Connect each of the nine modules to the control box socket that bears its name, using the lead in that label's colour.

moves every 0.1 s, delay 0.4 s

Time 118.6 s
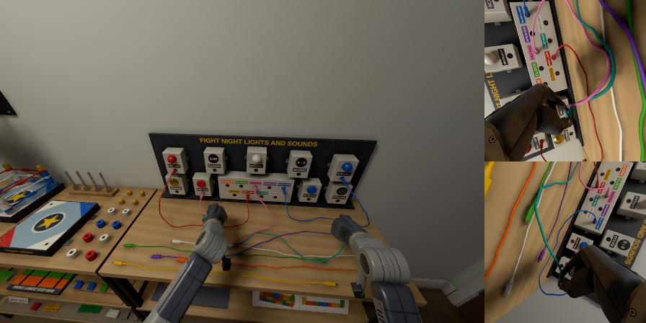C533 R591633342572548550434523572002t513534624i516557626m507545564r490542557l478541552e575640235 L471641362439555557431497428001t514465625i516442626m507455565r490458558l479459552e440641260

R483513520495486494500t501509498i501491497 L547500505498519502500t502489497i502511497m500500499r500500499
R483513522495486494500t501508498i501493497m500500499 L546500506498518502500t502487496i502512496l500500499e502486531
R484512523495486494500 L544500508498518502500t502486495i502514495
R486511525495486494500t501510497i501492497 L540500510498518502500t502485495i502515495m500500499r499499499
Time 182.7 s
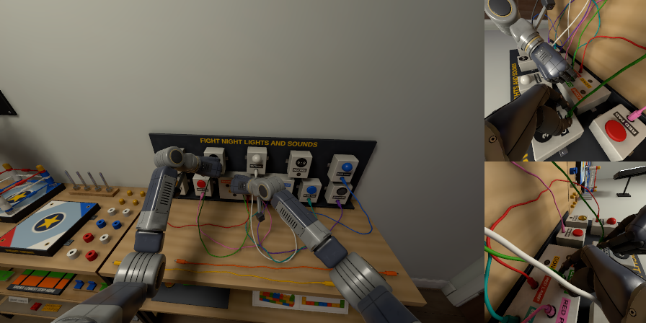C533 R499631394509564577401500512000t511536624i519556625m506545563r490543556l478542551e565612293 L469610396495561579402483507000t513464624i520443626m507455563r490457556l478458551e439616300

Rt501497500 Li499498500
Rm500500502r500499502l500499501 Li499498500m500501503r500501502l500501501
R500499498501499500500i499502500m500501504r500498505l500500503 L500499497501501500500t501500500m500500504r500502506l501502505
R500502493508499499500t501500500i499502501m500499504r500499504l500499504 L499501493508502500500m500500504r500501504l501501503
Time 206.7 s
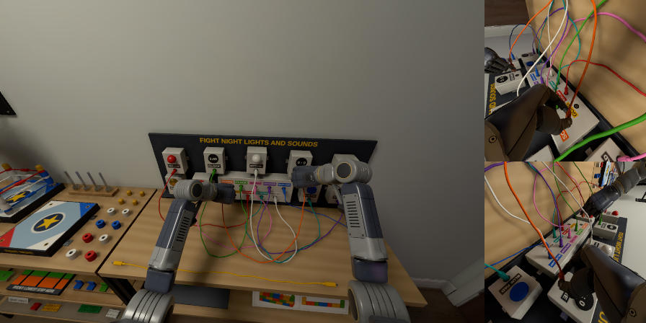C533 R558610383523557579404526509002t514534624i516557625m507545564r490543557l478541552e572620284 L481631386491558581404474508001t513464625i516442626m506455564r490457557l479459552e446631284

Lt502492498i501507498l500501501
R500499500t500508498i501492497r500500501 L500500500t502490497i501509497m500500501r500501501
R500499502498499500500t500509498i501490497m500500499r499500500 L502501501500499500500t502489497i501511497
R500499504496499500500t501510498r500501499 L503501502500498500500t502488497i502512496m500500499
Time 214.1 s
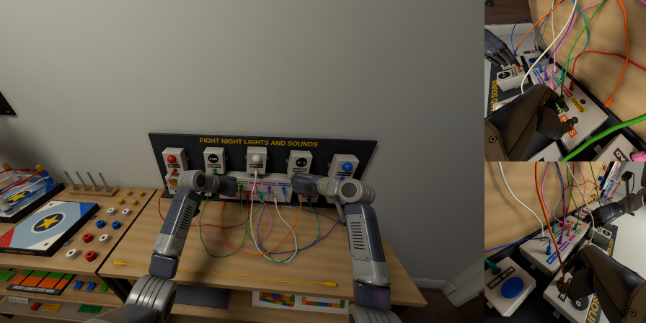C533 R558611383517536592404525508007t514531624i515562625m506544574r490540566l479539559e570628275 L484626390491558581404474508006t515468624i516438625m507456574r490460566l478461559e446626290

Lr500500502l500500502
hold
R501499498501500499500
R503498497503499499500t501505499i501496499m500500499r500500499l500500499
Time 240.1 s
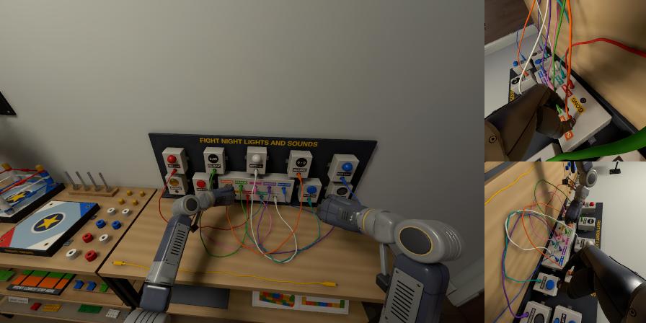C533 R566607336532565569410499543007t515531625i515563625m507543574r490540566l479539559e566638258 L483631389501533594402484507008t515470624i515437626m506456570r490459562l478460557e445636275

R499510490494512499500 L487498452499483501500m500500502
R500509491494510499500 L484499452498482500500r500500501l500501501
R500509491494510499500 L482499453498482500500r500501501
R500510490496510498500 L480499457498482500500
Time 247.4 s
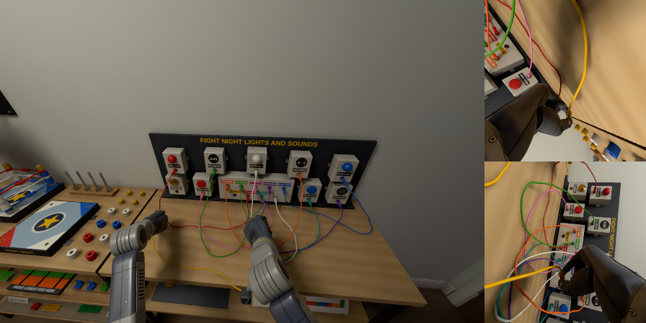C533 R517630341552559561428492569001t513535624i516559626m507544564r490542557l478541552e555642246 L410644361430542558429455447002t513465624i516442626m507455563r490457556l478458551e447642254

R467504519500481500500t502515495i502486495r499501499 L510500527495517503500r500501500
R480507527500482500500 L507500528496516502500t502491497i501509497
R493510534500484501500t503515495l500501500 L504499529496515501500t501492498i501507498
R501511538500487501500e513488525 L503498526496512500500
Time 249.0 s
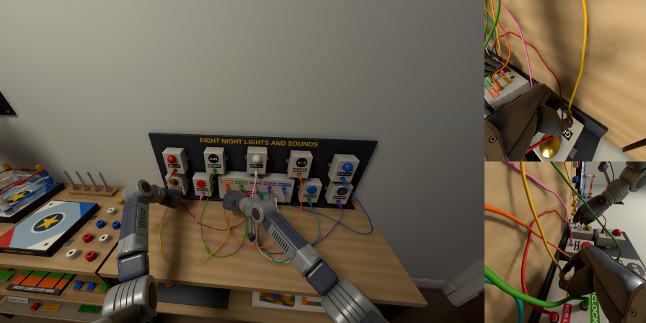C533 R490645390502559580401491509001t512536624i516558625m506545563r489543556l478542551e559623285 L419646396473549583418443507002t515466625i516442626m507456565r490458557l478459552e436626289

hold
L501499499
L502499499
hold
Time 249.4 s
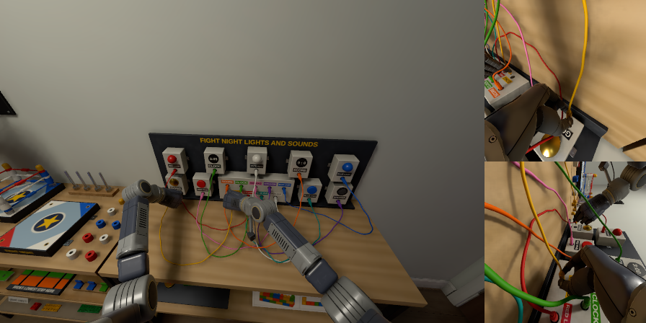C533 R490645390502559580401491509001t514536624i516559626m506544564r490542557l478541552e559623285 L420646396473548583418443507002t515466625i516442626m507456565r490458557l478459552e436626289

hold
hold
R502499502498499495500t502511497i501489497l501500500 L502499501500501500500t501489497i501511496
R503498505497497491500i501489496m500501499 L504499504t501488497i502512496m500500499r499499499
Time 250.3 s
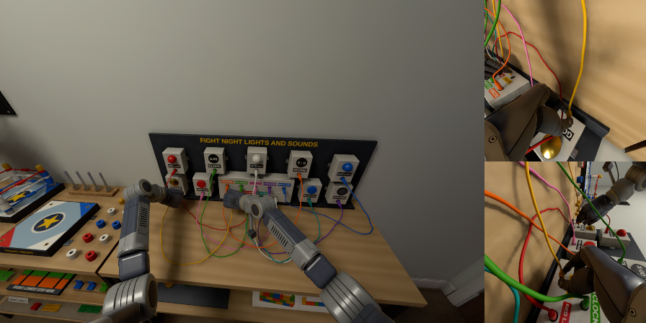C533 R491645391504561579400499506001t514536625i516559626m506545564r490542557l478541552e559619289 L421646397474549583418443508001t515465625i516443626m507456564r490457557l478459552e436625290

R501499505 L503499504
R503499505t502513496i501487496 L501498505t501486496i502515495
R505499505501501500500t502515495i502485495 L500497506501501500500t501483495i503517494
R505499506t503518494i503483494 L500497507t501481493i503519492
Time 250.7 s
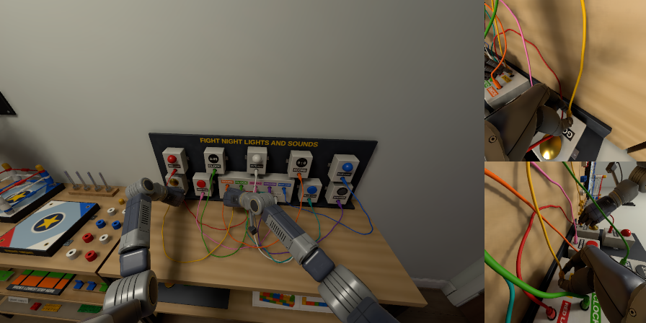C533 R491645393505561579400500506001t514536624i516559626m506545563r490543556l478542551e558618290 L421646399474549583418443508001t515465624i516442626m507455563r490457556l478458551e436624292

R504500506t503520493i504481492r500500499 L501499506t501479492i504521491
Rt503521492i504478491 L502499506t501477491i504524490
R503500505t502523490i502476489 Lt501477490i505525489
hold
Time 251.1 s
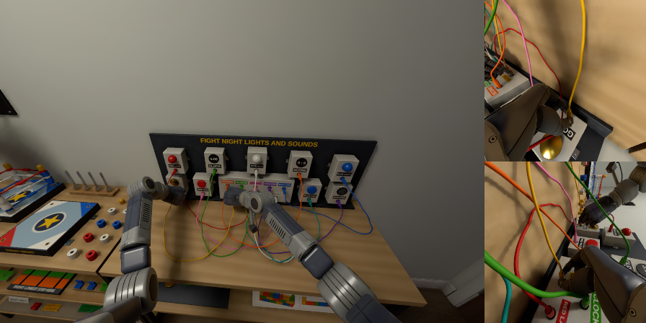C533 R491645395505561579400500506000t514536624i516559626m506545563r490543556l478542551e558617291 L421646401474549583418443508001t516464625i516442626m507455563r490457556l478458551e435623293

R503499504i504477490
Rt503523491
hold
Lt499478492i504524490
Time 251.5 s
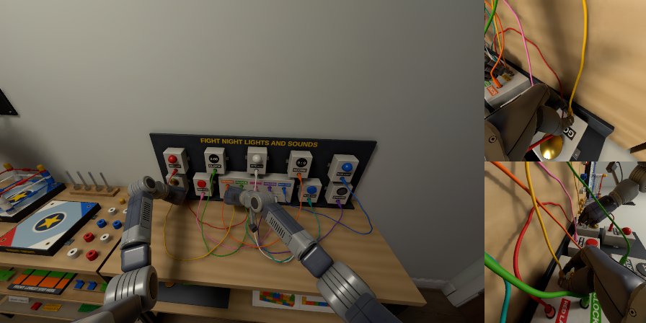C533 R491645396505561579400500507000t515537624i517558626m506545563r490543556l478542551e558616292 L422646402474549583418443508000t518463624i516442626m507455563r490457556l478458551e436623294

R502500502t503521492i501478491 L500498502t499479492i504523490
R501500500500500500500t503520492i501479491 L499498500i504522491
R501500500t502517494i501482493m500500502r500500501l501499501 L499499499t498483494i501519492m500501501r500500501l500500501
Rt501506497i499491496m500499506r500497503l500499501 Lt498494498i502508497m499501505r500501502l500501503
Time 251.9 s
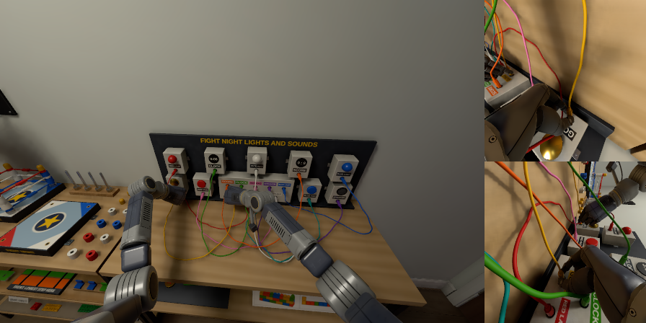C533 R491645396505561579400500507000t515538624i519558626m506545563r490543556l478542551e557616292 L422646402474549583418443508000t518463624i516443626m507455563r490457556l478458551e436622294

Rt500496500i496501499m500499509r500497506l501497505 L499499500500499500500t498503500i500498499m499500507r500501505l501501505
Rt501493500i498504499m500499508r500499505l501498505 Lt497505500i499495499m500501509r500502508l501502507
Rt501493501m500500506r500500504l500499504 Lt497506500i499495499
Ri499503500m500500504 L501498499m500501504r500501505l501501503
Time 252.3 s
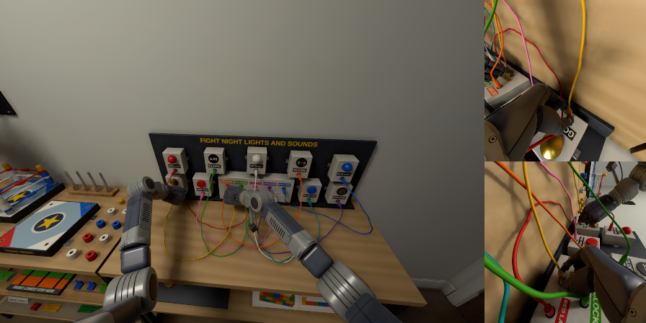C533 R491645395505561579400500507000t514538624i518559626m506545564r490543557l479542552e557617291 L421646401474548584418443508000t518464624i516442626m507455563r490457557l478458551e435623293

Ri500501500m500500504r500500503l500500502 Lt500501500i500499500r500500502
Rr500500503 Li500498501l500500501
R499501494504500497500r500500504l500500502 L499501495504503502500t501492498i501504499m500500499r500500499l500500499
R497503488511500492500r500500504 L497503489510507504500t501486497i501511497m500500497r500500497l500500498
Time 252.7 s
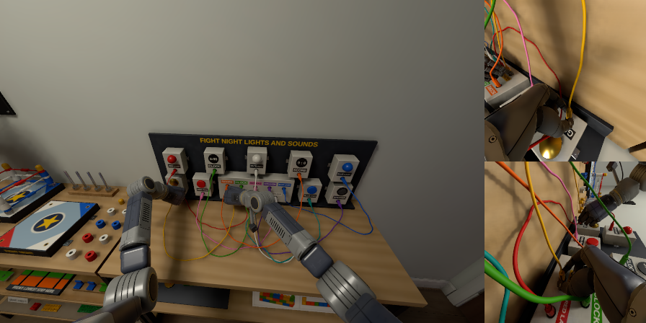C533 R491645395505561579400500507007t515531624i515563625m506543574r490540563l479539557e558617291 L421646401474549583418443508007t515469624i515437625m507457573r490460565l478461559e435623292

R496505484515500489500 L496504485513509504500t502483495i502515495l501500497
R497504483516499488500t500501500m500500499r500500499l501500500 L497503485513510504500m500500497r500500497
R498502488511499491500 L497502489509507503500t501494498i501506498m500500497r500500497l501499497
Rm500500498 L499501495504503502500t500501501i500500501m500500497r500500497
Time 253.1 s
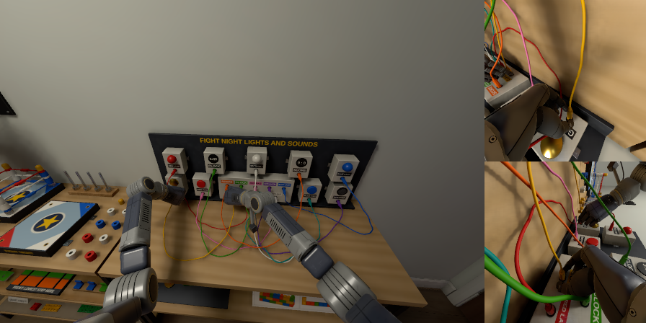C533 R491646394507557582400503507009t515529625i515564625m506543577r490540566l478539559e558619288 L421646399475545586420441508003t515466623i516439625m506457573r490460565l479461559e435626288

Lt499512503i498491503m500500505r500500502l500500502
R501500499
hold
L501498499i500498500r500500502l500500502
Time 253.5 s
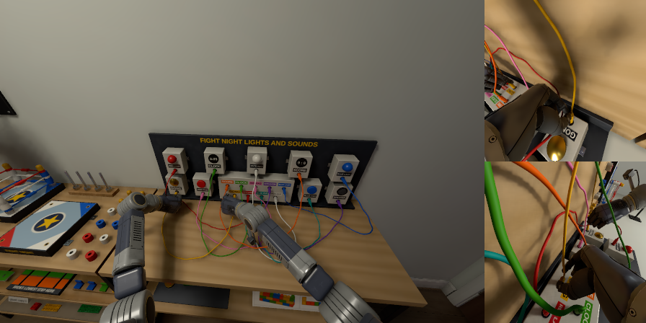C533 R490646389513539591402516507008t515530625i515563625m506543576r490540567l479539559e558625283 L420647395484529594424436507000t516457622i517446623m507457569r490460561l479460555e436631282

Lr500500502
Lr500500502
R502500499 L501498499l500500501
hold
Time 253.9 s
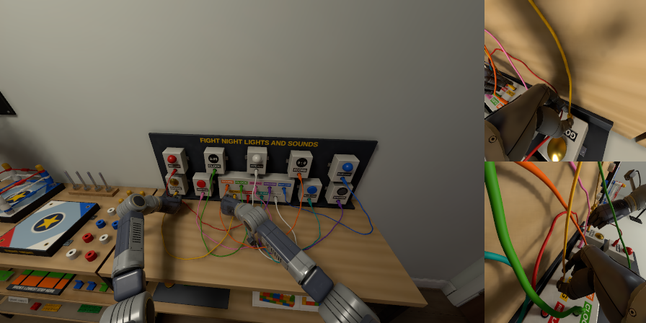C533 R490646389513540591402516508008t515530625i515563625m506543575r490540566l479539559e558625282 L420647395484529594424435507006t515468624i515437625m507457575r490460564l479461558e436631282

R501499499
hold
hold
R501498499502501499500t500503500i500497501 L499502500i500501500
R501497498503501499500t500505499i500497500m500500499r500500499 L497504500501499500500t500495499i500503499m500500498r500500499l501500499
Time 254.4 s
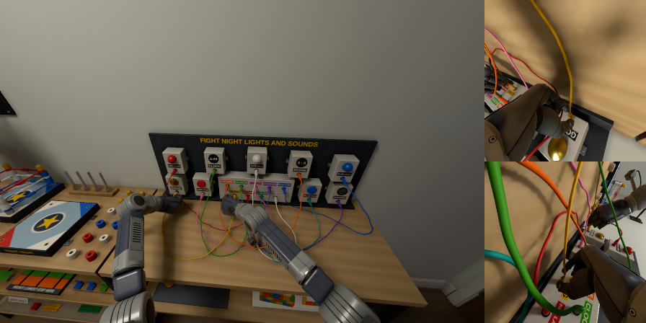C533 R491647389513540591402516508008t515530625i515563625m506543575r490540566l479539559e558625282 L420647395484529594424435507007t515469624i516437625m507457575r490460566l478461560e436631282

R501498498t500504500i500498500 Lt500497500i500502500m500500499r500499500l501500500
R501499499501500500500t500505500i501494500 L500501498t500496500i500503501r500499500
Rt500504500i501496500 Lt500497501i500502501m500500501r500500501
Rt500505500i501494500 L501499499t500496500i500504500
Rt500505500 Lt500495500i501506500
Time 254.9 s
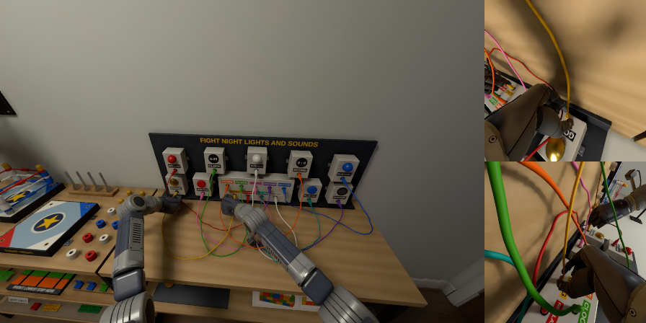C533 R491646389515537592402517509003t515534624i516561625m506543574r490540566l479539559e557626282 L419648395483528594424435506004t515467624i516439625m507457574r490460566l479461559e436631282

Rt500502499i500497499 Lt500499500
R501499499t500508497i501491497m500500498r500501499l500500499 Lt501495498i501505498m500500499r500500499
Rt500509497i501490497m500500497r500500497l500500497 Lt500490497i501509497m500500497r500500497l500500497
Rm500500497
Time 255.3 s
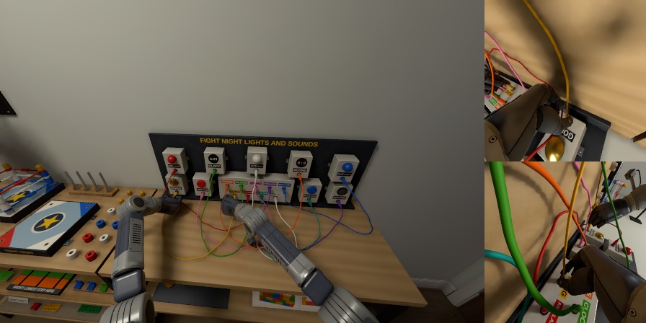C533 R491646389515537592402517509000t515538625i516557626m506543574r490540566l479539559e557626281 L419648395483528594424435506000t515463625i516442626m507457574r490460566l479461560e436631281

Rm500500497r500500497l501500498 Lt500491498m500500497r500500497
Rm500500497r500500497l501501498 Lt501491497m500500497r500500497l500500498
Rm500500497r500500497l500501498 Lm500500497r500500497l500500498
Rm500500497r500501497l500500498 L501499500m500500497r500500497l500499498
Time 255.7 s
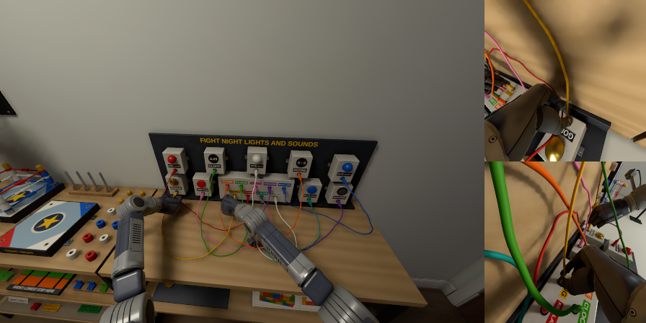C533 R491646389515537592402517509000t515539625i516555626m506543571r490540563l479539557e557626281 L419648395483528594424435506000t515462624i516444626m507457572r490460564l479461557e436631281

R500499501t501509497i502490497m500500497l500501498 L501499501m500500497r500499497l500499498
R499500504501501500500m500501498 L502499503
R501500507m500501498r499501499l500501499 L503497506m500499498l500499498
R504500510 L505496510501500500500m500499498r499499499
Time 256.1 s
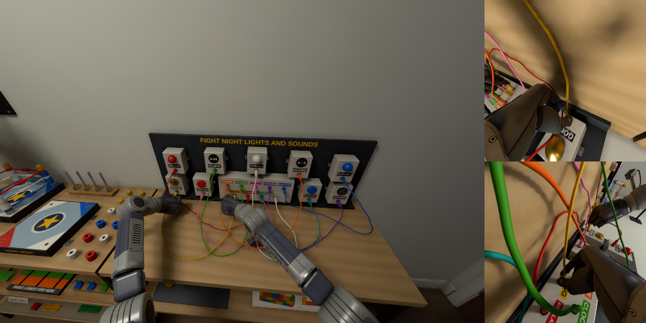C533 R491646389515537592402517509000t515539625i516555626m506544567r490540560l479540554e557626282 L419648395483528594424435506000t515461624i516444626m507456568r490460560l479460555e436631281

R507500513501501500500 L506495514502501500500
R508501516502501499500r500501499 L507494517503501500500
R508500516 L506494517
R507500514 L504494515
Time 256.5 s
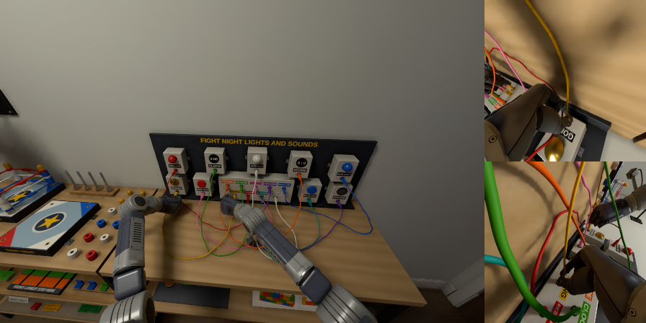C533 R490646391515536592402517509000t515539624i517555626m506545565r490541558l479541553e557626283 L419648397483529594424436506000t516461624i516444626m507456566r490459558l478459553e436631283

R504500509500501501500 L503495510501500501500
R502499503499500501500 L501497503500500501500
R502499503 L501498503500500500500
L502498504
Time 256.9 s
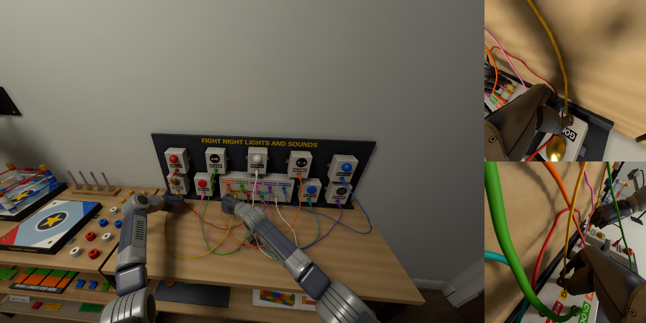C533 R491647394515535592402518509000t516538625i517554626m507545564r490542558l478541553e557624286 L421647400484528595423436506000t518462624i516445626m507455565r490458558l478459552e436630287

hold
hold
R502498500 L502498501
R500498497500500500500i501492497 L501497498500500500500r500499499
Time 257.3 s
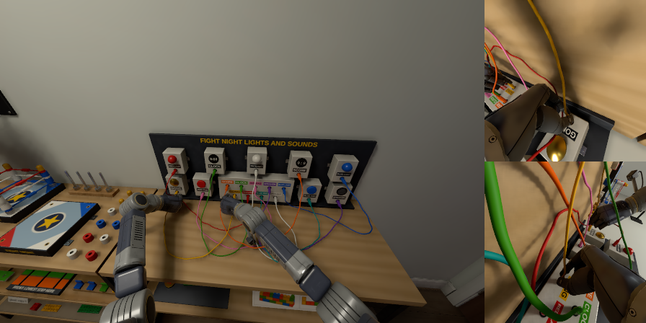C533 R490646391515536592402517509000t516538625i517554626m507545564r490542558l478541553e557625284 L420647397484529594423436506000t518462624i516445626m507455565r490458558l478459552e436630284

R500498497t500506498i500495498m500499502r500500502l501499501 L501498497t498495498i501504498m500500502r500500501l501501501
Rt499498499i499503499m500500506r500500504l501499504 Lt498502499i500497499m500502504r500500504l500501502
R500498497t499493500i498508500m500500506r500497505l501497504 Lt498506500i499493500m500501508r501503505l500501504
Rt500493500i499508500m500500504r500499506l500499505 Lt499507500i499492500r500501506l500501503
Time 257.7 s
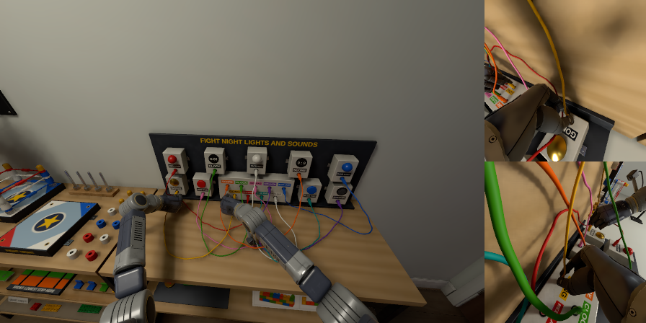C533 R490646391515536592402517509000t516538625i517554626m507545564r490542558l478541553e557625283 L420647397484528594423436506000t517462624i516445626m507455565r490458558l478459552e436631283

Rt500495500i499506500m500500502 Lt499506500m499500505r500501505
Ri500502500m500500502r500500502l500500502 Lt500502500r500500502l500500502
Rm500500502r500500502 Lm500500501r500500501
R500498497499500500500 L501498498
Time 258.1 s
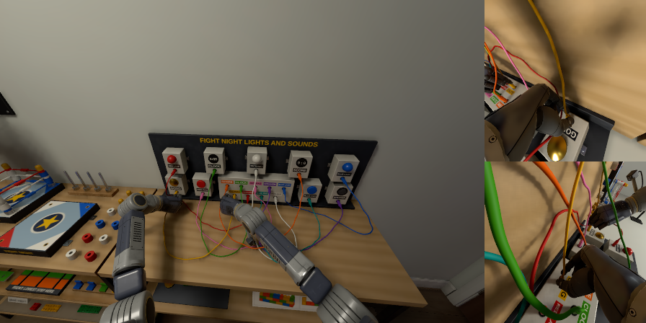C533 R490646390515536592402517509005t515532624i515561626m507544571r490540563l479539557e557626282 L420647396484529594423436506004t515467624i516439625m507457572r490460563l478460556e436631282

R497492489496502501500m500500502 L506492488499499499500l501500501
R495484480492503502500 L510487478499499498500
R496477466489504503500 L507486475499498496500l500500501
R498473455487505504500 L502487477498497494500
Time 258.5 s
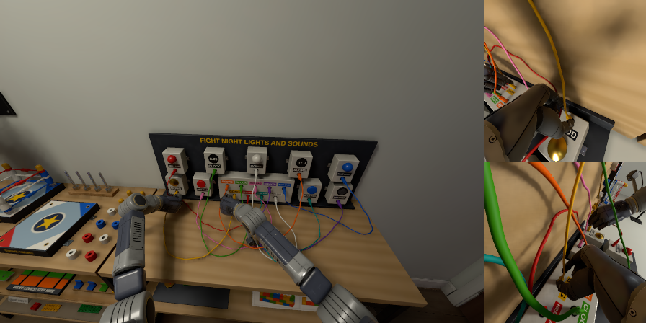C533 R490646390515537592402517509008t515531624i515563626m507544573r490540566l479539559e557626282 L420647396484529594423436506008t515470624i516437625m506457574r490460566l478460558e436631282

R501474451487506505500 L499489481498496494500l500501501
R502475451487506505500 L498491484498496494500
R503477450487506504500r500500499 L498492486498496493500
R505477451488507504500 L498491484497496492500
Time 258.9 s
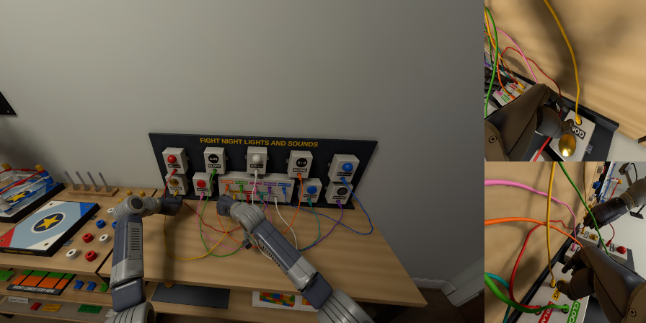C533 R488639378517549585402515511008t515531624i515563626m507544574r490540567l479539559e556627280 L423642387483531593420440505008t515469624i516437625m507457574r490460566l478460559e437634277

R512480458490508505500 L497488479496494490500
R521483466493508506500 L495485475496492487500
R535490478496508505500 L496484474495492486500
R548495488499507504500 L496484474495492486500
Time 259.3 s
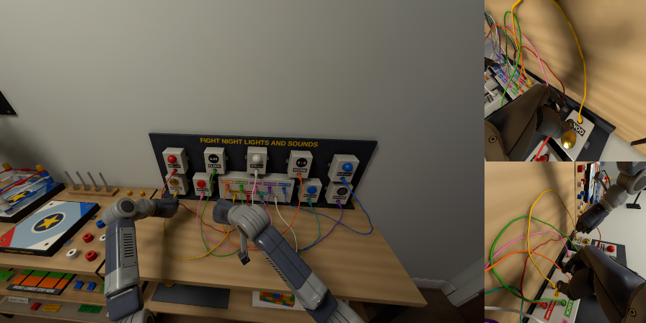C533 R489628354520567571402510518008t515531624i515563626m507544574r490540566l479539559e555631275 L422638380481537591413450502008t515469624i516437625m507457574r490460566l478461559e438636274

R555498493500506503500 L496485475495493486500e503501499
R555498494500506502500 L496486475495493486500
R548498494500506501500 L496485475495492486500
R538499495502505500500 L495484473495491485500
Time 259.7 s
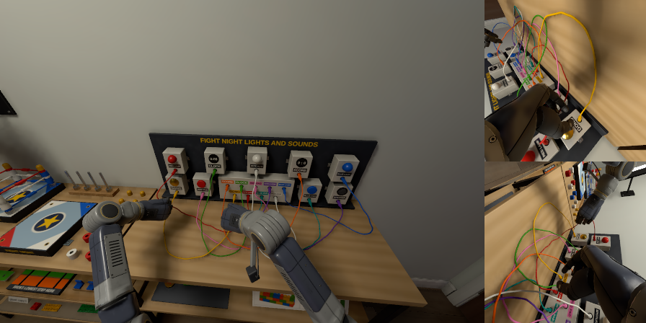C533 R500624344522573565404504528008t515531624i515563626m507544574r490540566l479539559e557634271 L420633370479547586406466495008t515469624i516437625m507457574r490460566l478461559e438637272

R525500497507504498500 L495484473495492485500
R513501497511503496500 L495487477495493488500
R505501497508502497500 L497492486497496493500
hold
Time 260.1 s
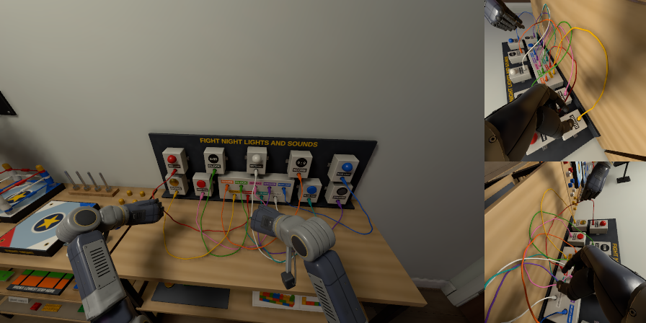C533 R524623341526573564407501536008t515531624i515563626m507544574r490540566l479539559e562639257 L417626357481559579402489484008t515469624i516437625m507457574r490460566l478461559e439637271

R500500500501500500500
hold
hold
hold
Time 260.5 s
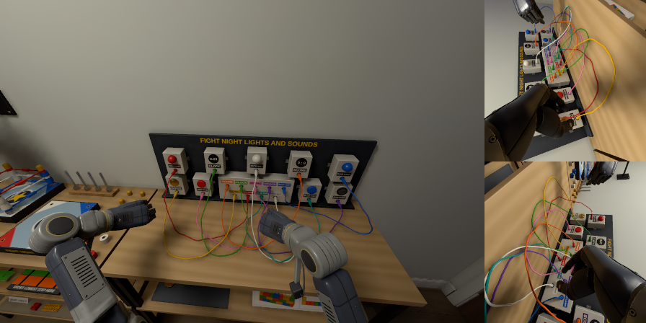C533 R527623341530565570408500539008t515531624i515563626m507544574r490540566l479539559e560642249 L416623351483564575403500478008t515469624i516437625m507457574r490460566l478461559e438637271

hold
R501499499
hold
hold
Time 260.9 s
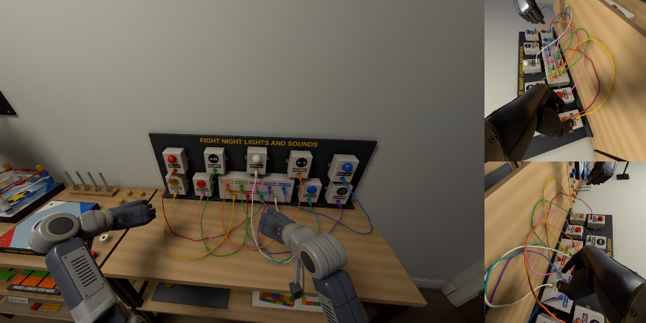C533 R527623341530564571408500539008t515531624i515563626m507544574r490540566l479539559e560642248 L416623351483564575402500478008t515469624i516437625m507457574r490460566l478461559e438637271

hold
hold
hold
hold
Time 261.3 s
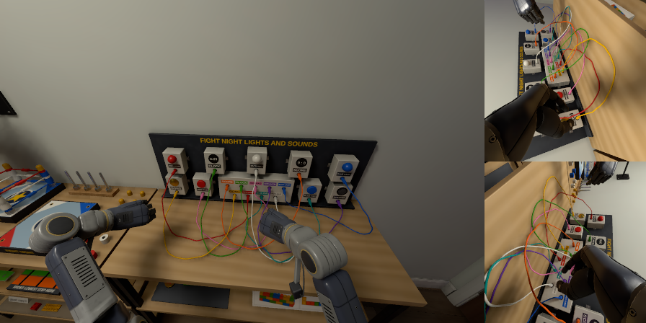C533 R527623341530564571408500539008t515531624i515563626m507544574r490540566l479539559e560642248 L416623351483564575402500478008t515469624i516437625m507457574r490460566l478461559e438637271

hold
hold
hold
hold
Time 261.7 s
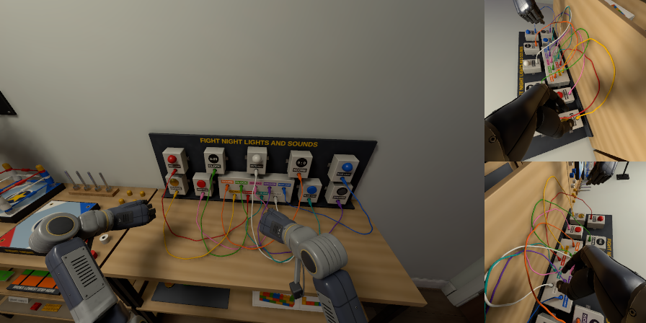C533 R527623341530564571408500539008t515531624i515563626m507544574r490540566l479539559e560642248 L416623351483564575402500478008t515469624i516437625m507457574r490460566l478461559e438637271

hold
hold
hold
hold
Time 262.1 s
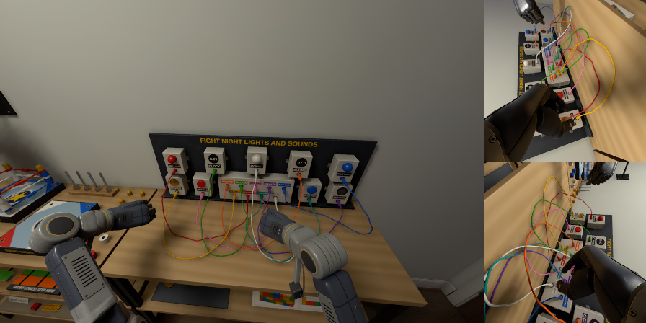C533 R527623341530564571408500539008t515531624i515563626m507544574r490540566l479539559e560642248 L416623351483564575402500478008t515469624i516437625m507457574r490460566l478461559e438637271

done
